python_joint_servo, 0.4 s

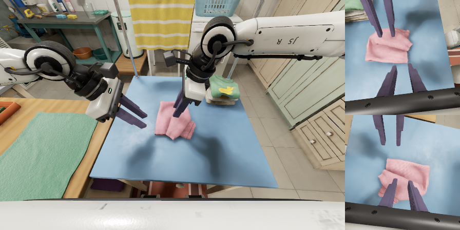R joints 107 29 -101 107 -77 66 -12, 430 -16 893, 8 29 -95, 100 -5 7, 31. L joints 105 59 -102 125 -74 59 -25, 385 109 889, 7 -48 -87, -100 -7 -4, 32. Torso joints 266. Base. Head 0 52. Camera 145 0 1228, 61 0 -79, 0 -100 0
right.servo_j([1.867, 0.510, -1.757, 1.874, -1.341, 1.157, -0.205])
right.gripper.move(0.031)
left.servo_j([1.825, 1.027, -1.773, 2.179, -1.290, 1.026, -0.431])
left.gripper.move(0.032)
torso.move(0.266)
base.move(0.000, 0.000, 0.000)
head.move(0.001, 0.909)

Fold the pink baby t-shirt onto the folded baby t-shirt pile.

right.servo_j([1.868, 0.557, -1.779, 2.069, -1.456, 1.063, -0.039])
right.gripper.move(0.032)
left.servo_j([1.807, 0.978, -1.815, 2.224, -1.392, 0.936, -0.382])
